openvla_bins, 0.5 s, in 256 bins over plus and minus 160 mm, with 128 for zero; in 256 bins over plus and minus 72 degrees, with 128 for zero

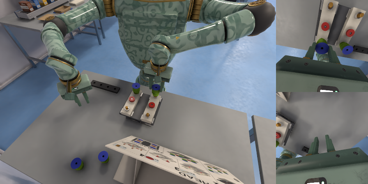R -235 41 602, 3 66 75, -89 35 -28, 24. L 85 -20 658, 1 66 75, -93 -27 25, 39. Base. Camera 655, -3 -65 -76

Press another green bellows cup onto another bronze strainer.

128 128 128 128 128 128 55 129 141 146 128 128 128 65 128 128 128
